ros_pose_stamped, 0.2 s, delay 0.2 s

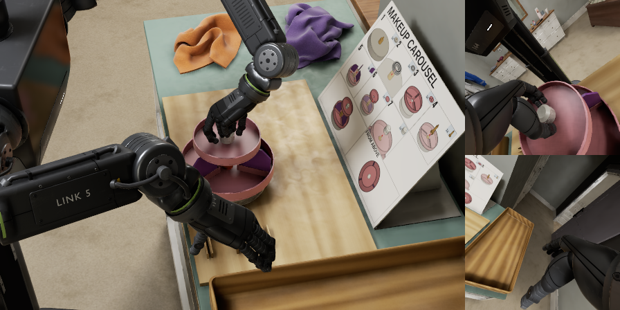R 463 -321 377, 0 0 -100, 100 0 0, 81, tips 13 -10 103, 18 89 104, 3 90 105, -11 90 102, -24 88 86. L 415 162 146, 0 0 -100, 93 37 0, 39, tips 13 -13 104, 20 -65 105, 5 -64 106, -8 -35 50, -19 -34 46. Base. Camera 516 -970 1205, -6 71 -70, 100 8 0
right_pose: {position: {x: 0.4631, y: -0.3209, z: 0.3769}, orientation: {x: -0.707, y: -0.707, z: 0.000, w: 0.002}}
right_gripper: {position: 0.0806}
right_thumb: {thumb_x: 0.0125, thumb_y: -0.0104, thumb_z: 0.1033}
right_index: {index_x: 0.0177, index_y: 0.0890, index_z: 0.1043}
right_middle: {middle_x: 0.0033, middle_y: 0.0896, middle_z: 0.1053}
right_ring: {ring_x: -0.0105, ring_y: 0.0899, ring_z: 0.1022}
right_little: {little_x: -0.0237, little_y: 0.0878, little_z: 0.0858}
left_pose: {position: {x: 0.4146, y: 0.1616, z: 0.1459}, orientation: {x: -0.563, y: -0.826, z: -0.002, w: 0.002}}
left_gripper: {position: 0.0389}
left_thumb: {thumb_x: 0.0125, thumb_y: -0.0128, thumb_z: 0.1042}
left_index: {index_x: 0.0199, index_y: -0.0647, index_z: 0.1052}
left_middle: {middle_x: 0.0047, middle_y: -0.0640, middle_z: 0.1057}
left_ring: {ring_x: -0.0085, ring_y: -0.0349, ring_z: 0.0496}
left_little: {little_x: -0.0186, little_y: -0.0337, little_z: 0.0456}
base: {forward: 0.0000, left: 0.0000, turn_left: 0.000}

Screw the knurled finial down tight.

right_pose: {position: {x: 0.4624, y: -0.3187, z: 0.3778}, orientation: {x: -0.707, y: -0.707, z: 0.000, w: 0.001}}
left_pose: {position: {x: 0.4140, y: 0.1629, z: 0.1459}, orientation: {x: -0.098, y: -0.995, z: 0.000, w: 0.000}}
left_thumb: {thumb_x: 0.0122, thumb_y: -0.0127, thumb_z: 0.1049}
left_index: {index_x: 0.0199, index_y: -0.0654, index_z: 0.1052}
left_middle: {middle_x: 0.0047, middle_y: -0.0648, middle_z: 0.1056}
left_ring: {ring_x: -0.0084, ring_y: -0.0335, ring_z: 0.0554}
left_little: {little_x: -0.0176, little_y: -0.0328, little_z: 0.0491}
base: {forward: 0.0000, left: -0.0001, turn_left: 0.000}
